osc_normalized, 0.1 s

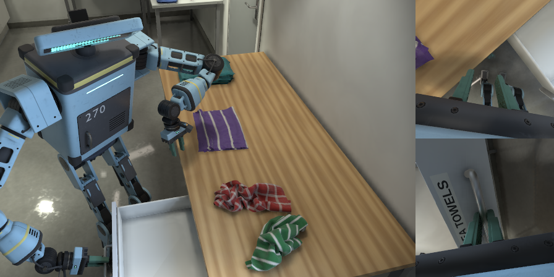R 346 -319 682, 61 70 -37, -24 -28 -93, 12. L 309 173 886, 17 0 -99, -8 -100 -1, 40. Base. Camera 1089 -654 1893, -46 62 -64, 80 60 0

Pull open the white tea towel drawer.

[-0.050, -0.061, 0.031, 0.000, 0.000, 0.000, 0.21, 0.000, 0.000, 0.000, 0.000, 0.000, 0.000, 0.28, 0.000, 0.000, 0.000]
